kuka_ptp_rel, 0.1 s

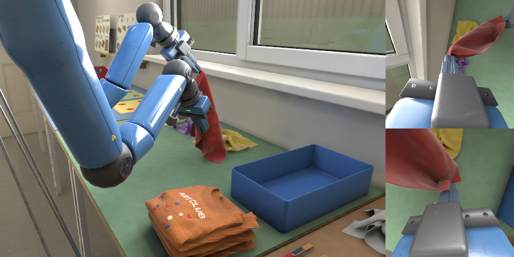R joints -32 15 106 -5 -85 5, 556 62 910, 54 23 -81, 43 -90 3, 5. L joints -8 22 128 -6 -105 -86, 594 166 1079, 71 0 -70, -70 -1 -71, 2. Torso joints 638. Base. Camera 41 -688 1209, 51 80 -32, 84 -54 0

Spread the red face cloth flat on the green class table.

R: PTP_REL {A1 0.46, A2 -0.13, A3 1.10, A4 -0.67, A5 -0.61, A6 -3.88}
R: GRIP(0.0)
L: GRIP(0.7)
